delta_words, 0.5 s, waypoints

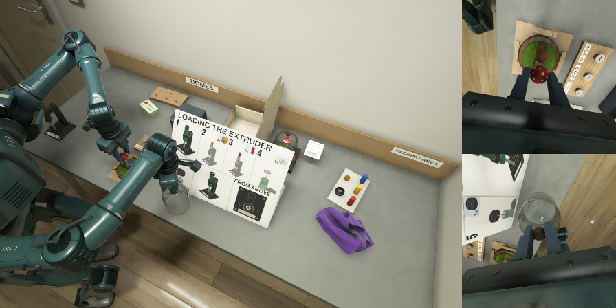R -182 783 452, -2 100 1, 14 1 -99, 20. L -393 827 612, 1 100 0, 45 0 90, 32. Base. Camera 939, 0 80 60, 100 0 0

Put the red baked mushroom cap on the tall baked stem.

R up 1 close 20 L left 1 down 6 close 31 B500500500
